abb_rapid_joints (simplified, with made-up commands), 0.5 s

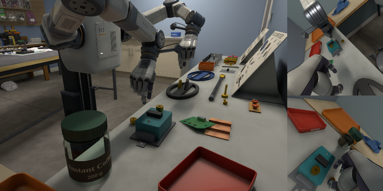R joints 113 27 -118 120 94 -102 170, 425 -172 108, -1 0 -100, 11 -99 0, 19, tips 15 23 124, 15 71 125, 6 43 74, -10 40 66, -22 39 59. L joints 126 47 -127 110 -41 47 127, 463 126 179, 0 0 -100, 0 100 0, 20, tips 15 -22 124, 15 -71 126, 6 -44 74, -10 -40 66, -22 -39 60. Torso joints 730. Camera 708 -725 354, -44 82 -35, 88 47 -1
T_ROB_R: MoveAbsJ [112.5,26.6,-118.4,120.1,93.9,-101.6,170.3], v10, fine, tool0;
T_ROB_R: g_MoveTo 19.0;
T_ROB_R: Set_thumb [15.2,23.0,124.1];
T_ROB_R: Set_index [15.0,70.9,125.0];
T_ROB_R: Set_middle [6.3,43.1,73.9];
T_ROB_R: Set_ring [-10.0,40.3,66.0];
T_ROB_R: Set_little [-21.7,39.4,59.1];
T_ROB_L: MoveAbsJ [125.7,47.1,-126.9,110.0,-40.6,47.5,127.3], v10, fine, tool0;
T_ROB_L: g_MoveTo 20.4;
T_ROB_L: Set_thumb [15.1,-22.2,124.5];
T_ROB_L: Set_index [15.1,-71.4,125.5];
T_ROB_L: Set_middle [6.2,-43.8,74.4];
T_ROB_L: Set_ring [-10.3,-40.3,66.4];
T_ROB_L: Set_little [-21.8,-38.8,60.1];
Set_torso [730.4];

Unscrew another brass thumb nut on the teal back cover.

T_ROB_R: MoveAbsJ [124.1,9.2,-139.7,101.1,120.1,-84.7,172.1], v200, fine, tool0;
T_ROB_R: g_MoveTo 19.3;
T_ROB_R: Set_thumb [15.3,22.8,124.1];
T_ROB_R: Set_index [14.9,69.7,124.9];
T_ROB_R: Set_middle [6.2,43.5,74.0];
T_ROB_R: Set_ring [-10.1,40.2,65.1];
T_ROB_R: Set_little [-21.3,39.5,58.7];
T_ROB_L: MoveAbsJ [125.6,46.7,-126.8,109.9,-40.5,47.4,127.5], v10, fine, tool0;
T_ROB_L: g_MoveTo 19.9;
T_ROB_L: Set_thumb [15.2,-22.3,124.5];
T_ROB_L: Set_index [14.6,-71.7,125.6];
T_ROB_L: Set_middle [6.2,-44.0,74.5];
T_ROB_L: Set_ring [-10.3,-40.4,66.5];
T_ROB_L: Set_little [-20.7,-38.8,59.7];
